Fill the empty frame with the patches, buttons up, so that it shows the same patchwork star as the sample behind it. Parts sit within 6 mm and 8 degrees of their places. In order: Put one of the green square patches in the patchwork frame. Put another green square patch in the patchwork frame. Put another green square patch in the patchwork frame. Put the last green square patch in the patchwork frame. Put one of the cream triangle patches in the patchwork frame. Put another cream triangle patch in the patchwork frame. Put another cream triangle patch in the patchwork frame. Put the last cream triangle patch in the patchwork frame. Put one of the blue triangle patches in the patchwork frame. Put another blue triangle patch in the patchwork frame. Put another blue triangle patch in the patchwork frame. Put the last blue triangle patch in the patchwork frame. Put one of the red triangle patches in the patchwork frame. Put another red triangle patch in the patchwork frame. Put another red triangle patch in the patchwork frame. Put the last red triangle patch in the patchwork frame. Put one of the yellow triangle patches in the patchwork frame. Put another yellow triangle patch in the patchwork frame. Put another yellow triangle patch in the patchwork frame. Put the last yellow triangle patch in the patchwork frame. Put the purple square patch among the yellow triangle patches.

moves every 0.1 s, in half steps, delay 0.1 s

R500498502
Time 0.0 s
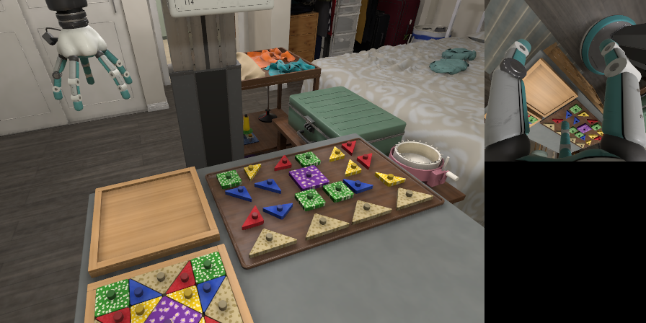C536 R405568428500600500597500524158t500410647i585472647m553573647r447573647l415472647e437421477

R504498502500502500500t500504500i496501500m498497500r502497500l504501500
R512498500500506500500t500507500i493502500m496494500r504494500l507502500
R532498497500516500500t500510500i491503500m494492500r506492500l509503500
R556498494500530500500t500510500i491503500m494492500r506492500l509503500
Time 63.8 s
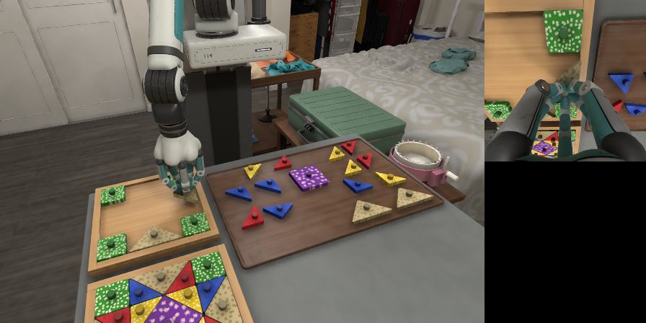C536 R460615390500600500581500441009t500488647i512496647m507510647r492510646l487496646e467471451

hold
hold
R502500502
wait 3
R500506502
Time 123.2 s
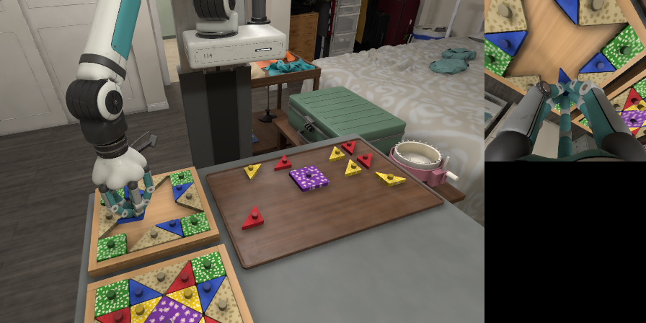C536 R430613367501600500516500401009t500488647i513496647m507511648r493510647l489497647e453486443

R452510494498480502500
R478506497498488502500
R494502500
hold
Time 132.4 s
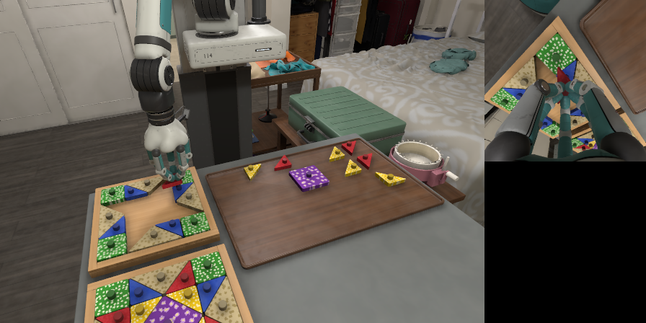C536 R447613400501600500527499404009t500487647i512496647m508510647r493510647l489497647e461466457

R457508523m495493496l508502495
R480506511
R494504506
R498504502
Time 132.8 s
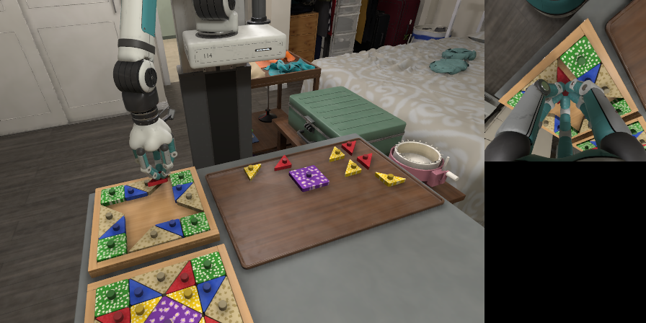C536 R441615403500600500527500404009t500487647i512496647m508510647r493510647l489496647e457467457

R500504502
hold
hold
R500498500
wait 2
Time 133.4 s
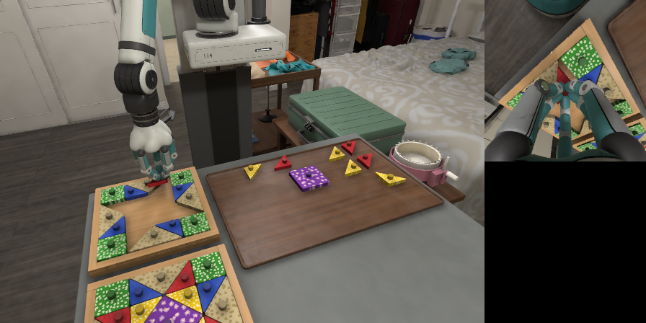C536 R441615403500600500527500404009t500487647i512496647m507510647r493510647l489496647e457467457

hold
hold
R502498502
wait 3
R500506502
R502516502500502500500
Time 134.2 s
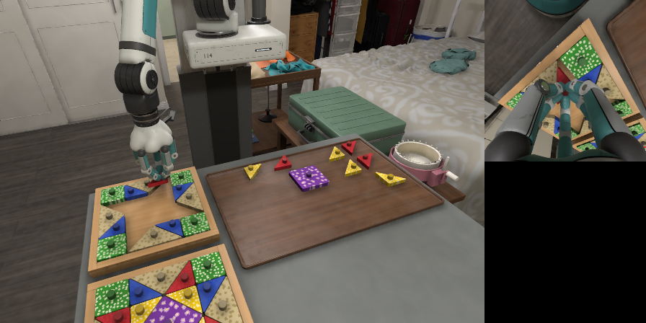C536 R441616403500600500527500404009t500487647i512496647m507510647r493510647l489496647e457468456

R502522502
R500524502
R500520506
R500514510t500504497i493503496m497495496r504495496l506501497
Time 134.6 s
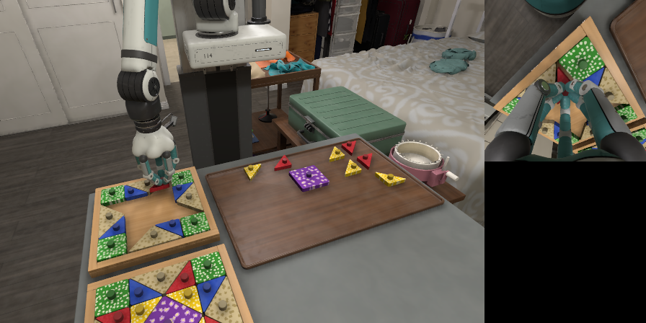C536 R442620403500600500526500403009t500487647i512496647m507510647r493510647l489496647e457470454

R500508510t500501499i498501499m499498499r501498499l502500499
R500504506t500499500i501500500m500501500r500501500l499500500
hold
Rt500499500i501500500m501501500r500501500l499500500
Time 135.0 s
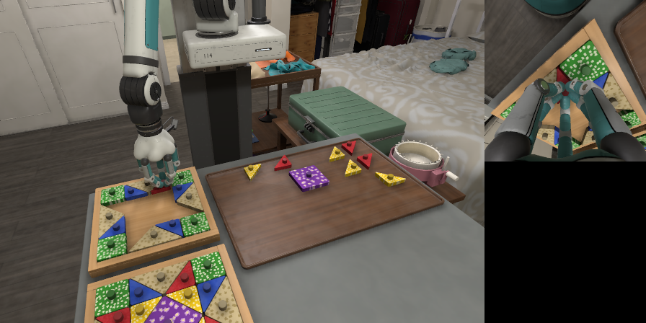C536 R442623404500600500526500403012t500486647i513496648m508511647r492511647l487496647e456471453

Rt500499500r499501500
Rt500497500i503499500m502502500r498502500l497499500
Rt500496500i504499500m503503500r497503500l496499500
Rt500497500m502503500r498503500
Rt500499500i502499500r499502500l498499500
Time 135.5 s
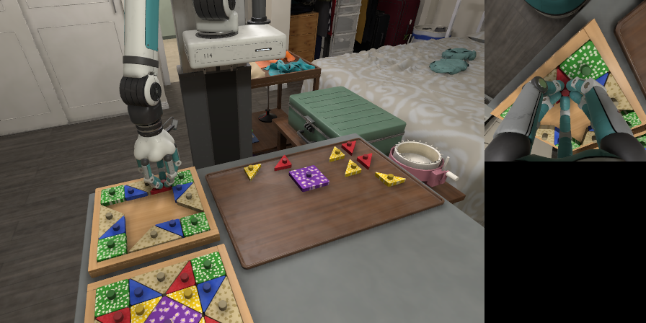C536 R442623404500600500526500403019t500482647i517495647m510514647r489514647l484495647e456472453

R500488502
R502478502i500500499m500500499
R504466502
R510462504t500499500m500501500l499500500
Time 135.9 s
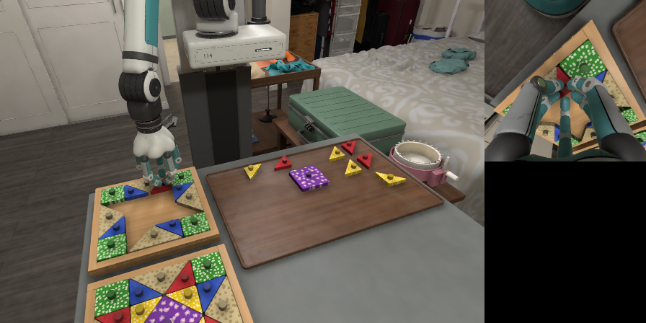C536 R442618404500600500526500403020t500482647i517495647m511514647r489515647l483494647e457469455

R530464511t500497500i503499500m502503500r498502500l497499500
R555474520
R585486527
R607494532
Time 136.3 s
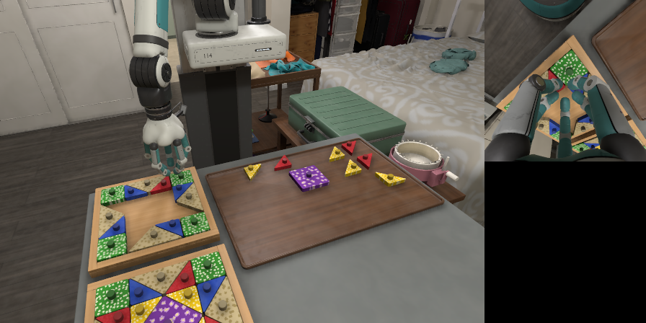C536 R454613408500600500526500403025t500479647i520494647m512517646r488516647l481494647e464463460

R617498536
R621500538
R621498538
R621498538
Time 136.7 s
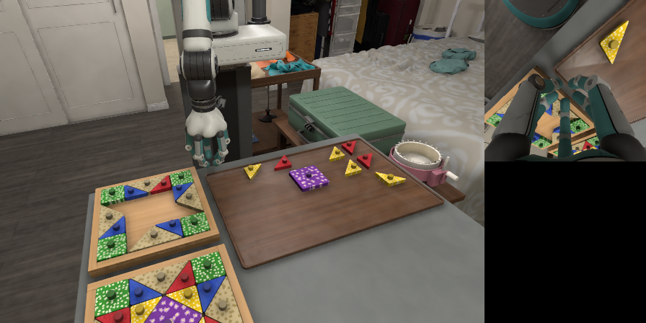C536 R480613416499600500526500403026t500479647i520494647m512517647r487517647l480494647e478460463

R621498538
R621500538
R619500538
R617500536
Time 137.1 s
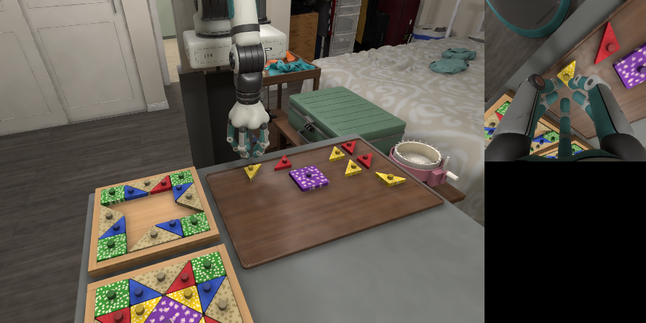C536 R507613424499600500526500403026t500479647i520494647m512517647r487517647l480494647e493459467

R601500530
R579500523
R549500516
R524500509
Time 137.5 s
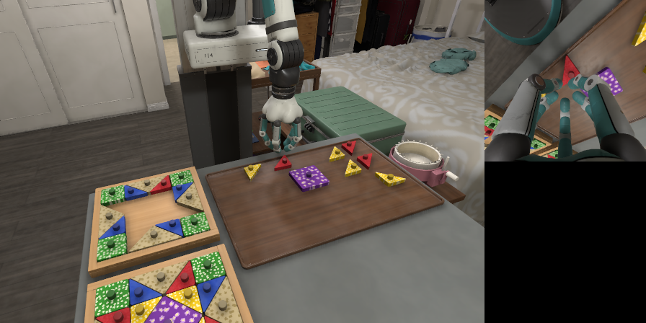C536 R525613430499600500526500403026t500479647i520494647m512517647r487517647l480494647e503459470

R508498502
hold
hold
hold
hold
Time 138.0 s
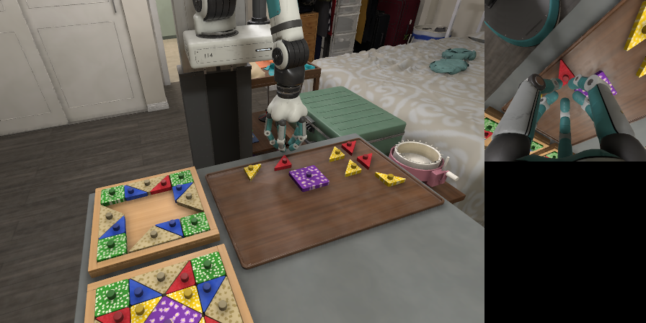C536 R526613430500600500526500403026t500479647i520494647m512517647r487517647l480494647e503459470

hold
R496498502
hold
R496498500
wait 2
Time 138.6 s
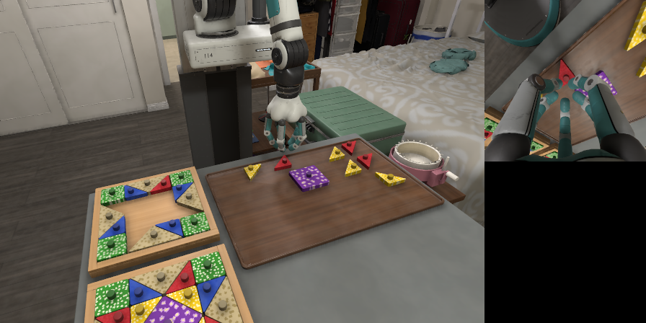C536 R526613430500600500526500403026t500479647i520494647m512517647r487517647l480494647e503459470

R500514502
R500530502
R500538502
R500540502
